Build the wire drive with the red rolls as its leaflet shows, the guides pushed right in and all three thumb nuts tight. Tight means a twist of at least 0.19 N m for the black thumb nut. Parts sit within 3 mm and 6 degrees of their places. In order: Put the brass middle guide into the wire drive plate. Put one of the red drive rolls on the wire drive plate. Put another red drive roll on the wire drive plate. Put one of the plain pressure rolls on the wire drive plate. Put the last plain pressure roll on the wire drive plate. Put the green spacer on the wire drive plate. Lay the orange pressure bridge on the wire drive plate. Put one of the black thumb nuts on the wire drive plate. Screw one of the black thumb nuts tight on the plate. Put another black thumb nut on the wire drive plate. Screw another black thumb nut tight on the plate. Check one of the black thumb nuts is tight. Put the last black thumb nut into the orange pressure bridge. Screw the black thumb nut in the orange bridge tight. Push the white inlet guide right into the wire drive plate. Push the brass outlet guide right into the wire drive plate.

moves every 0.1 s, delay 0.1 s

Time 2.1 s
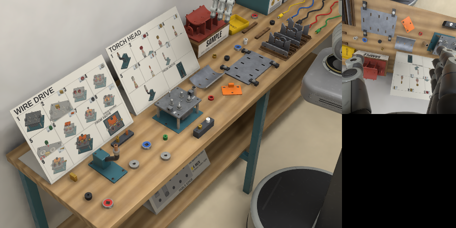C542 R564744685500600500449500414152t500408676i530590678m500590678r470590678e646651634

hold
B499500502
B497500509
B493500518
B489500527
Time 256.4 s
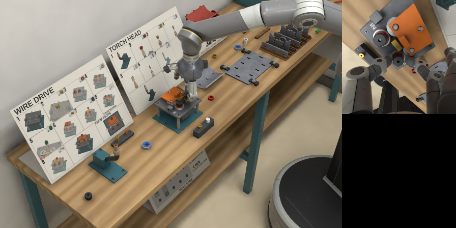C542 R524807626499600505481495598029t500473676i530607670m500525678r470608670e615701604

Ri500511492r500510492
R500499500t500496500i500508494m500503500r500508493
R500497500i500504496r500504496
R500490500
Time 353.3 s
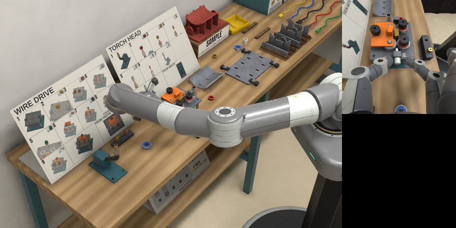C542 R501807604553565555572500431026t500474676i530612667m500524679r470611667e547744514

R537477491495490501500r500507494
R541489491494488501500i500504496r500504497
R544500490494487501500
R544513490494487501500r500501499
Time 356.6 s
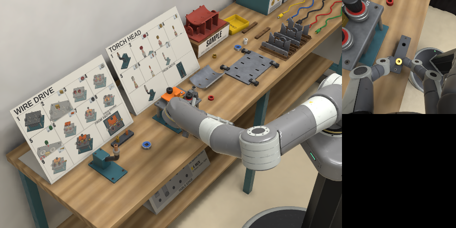C542 R534824597532576557591492460012t500481675i530617663m500516678r470617663e567735484

R500495500i500492505r500492505
R500493500t500505499i500492505m500491497r500492505
R500490500i500492505r500492505
R500487500i500492505r500492505
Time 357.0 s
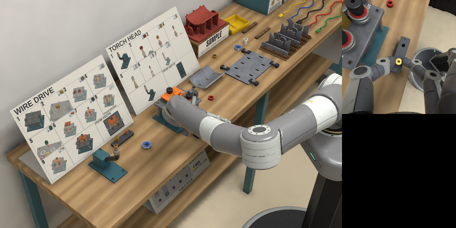C542 R534821597532576557591492460011t500480675i530608669m500515677r470608669e567734483

R500485500t500505498i500492505r500492504
R500484500i500494503r500492504
R500483501r500493504
R500483500
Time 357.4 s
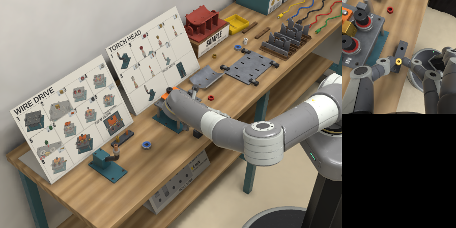C542 R534815597531576557591492460011t500481675i530599675m500515678r470599674e568730483

R500482504497500501500i500497501r500497502
R501479510492501503500
R502477521484503507500t500506498i500497501m500489496e487452537
R503478531476505511500t500508497m500487495e480447557
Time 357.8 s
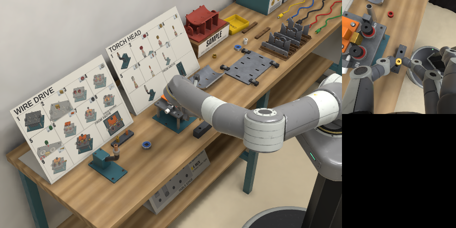C542 R534806600529582549591492460011t500481675i530596676m500515678r470595676e568721486

R503480536473505514500t500509497m500485494e479453567
R502483533475504514500t500511496m500483493e485458570
R503485529477504513500t500512495m500482492e493459572
R503488527479504512500t500510496m500484493e499464572
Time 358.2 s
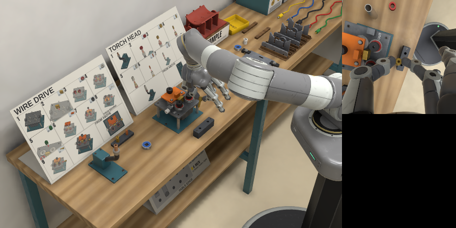C542 R535798613514598513590493456010t500481675i530595676m500515677r470595676e560700513

R502492527482503512500t500512495m500482492
R502495525483503511500t500510496i500499500m500484493r500499500
R503495524482504511500m500485494
R503498525483504512500t500511496m500483493
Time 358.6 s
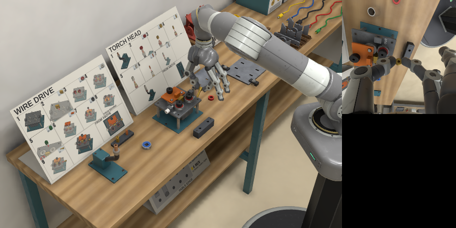C542 R535795624498599484588495453010t500481675i530594676m500515677r470594677e560688543

R503501526483504512500t500512495m500480491
R503502525483504512500i500501500
R503506526482505513500e508517565
R504512530480506515500e505532567
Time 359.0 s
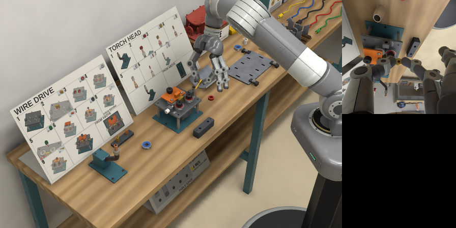C542 R536795635479589460586497449010t500481675i530594676m500515677r470594676e563688572

R504519531480506516500e507543568
R503528527483505514500e512544562
R503534519487504511500e513540550
R502534508493502506500
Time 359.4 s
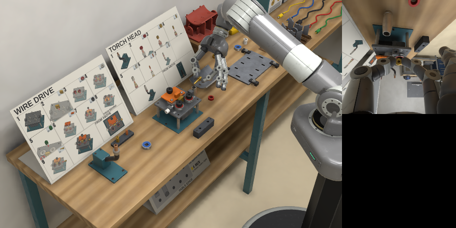C542 R537804647459569440582500443010t500481675i530595676m500515677r470594676e566704600

R501529501498501502500
R499516498
hold
hold
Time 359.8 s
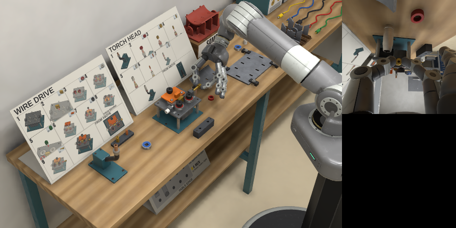C542 R537813648456565438582500442010t500481675i530595676m500515677r470594676e568714609

Rt500508497i500499500m500487495
Rt500504498m500492497
hold
R498500497m500492497
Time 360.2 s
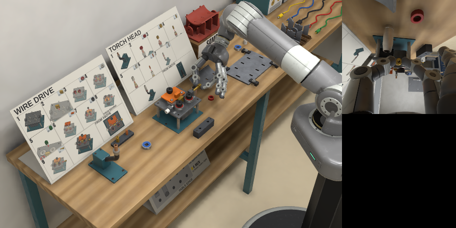C542 R537813648456565438581500442011t500481675i530594676m500515678r470594676e567714608

R495500493
R492500490
R491500490
R492500490
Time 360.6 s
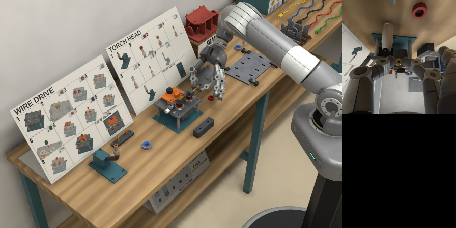C542 R534813645456565438581500442011t500480675i530594676m500515678r470594676e566713606

R492500490
R492500490
R492500490
R494500493
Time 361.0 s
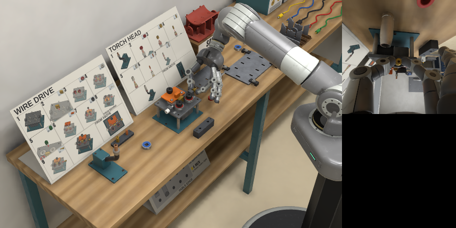C542 R531813641456565438581500442011t500480675i530594676m500515678r470594676e564712602

R497500497
Rt500505499i500501500m500491497r500501500
Rt500507498m500488495
Rm500487495
Rt500503499m500494498
Rt500499500i500499500m500501500r500499500
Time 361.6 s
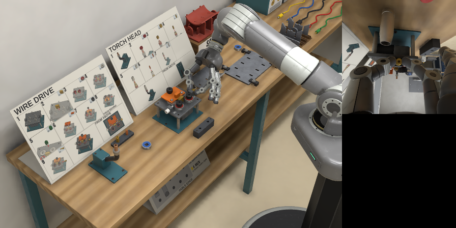C542 R530813640456565439581500442010t500481674i530595676m500515678r470595676e563712601

Rt500498500m500502500
Rt500496500m500503500
Rt500495500m500503499
Rt500488501i500510495m500511500r500510495
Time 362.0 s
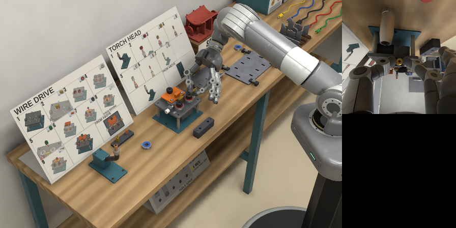C542 R530813640456565439581500442014t500481674i530594676m500518678r470594676e563712601

Rt500480502i500516491m500514500r500517491
Rt500477502i500522488r500517491
Rt500479502i500517490r500516490
R499501499t500483502i500512492r500514490
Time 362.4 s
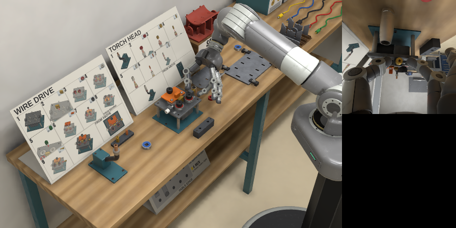C542 R530813640456565439581501442038t500469674i530609669m500530678r470608669e563712601

Rt500487502i500508493r500512491
R499502499i500507494
R500500500t500494501r500504497
R502497502t500497501
